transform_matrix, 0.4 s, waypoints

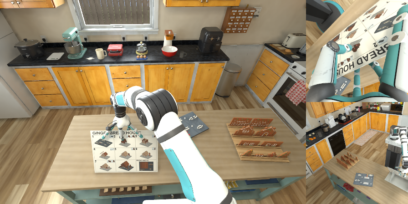R 558 351 1109, -21 0 -98, 98 1 -21, 52, tips 0 -34 146, 113 -37 129, 20 28 147, -20 27 147, -112 -37 129. Base. Camera 26 187 1876, 73 -2 -68, -3 -100 0
matrix: -0.005 0.978 -0.207 0.558 1.000 0.005 0.001 0.351 0.002 -0.207 -0.978 1.109; gripper: 0.052; thumb: 0.000 -0.034 0.146; index: 0.113 -0.037 0.129; middle: 0.020 0.028 0.147; ring: -0.020 0.027 0.147; little: -0.112 -0.037 0.129
base: 0.000 0.000 0.000

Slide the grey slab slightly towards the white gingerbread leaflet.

matrix: -0.005 0.978 -0.207 0.576 1.000 0.005 0.000 0.351 0.001 -0.207 -0.978 1.175; gripper: 0.053; thumb: 0.000 -0.035 0.147; index: 0.112 -0.036 0.130; middle: 0.020 0.027 0.147; ring: -0.020 0.028 0.147
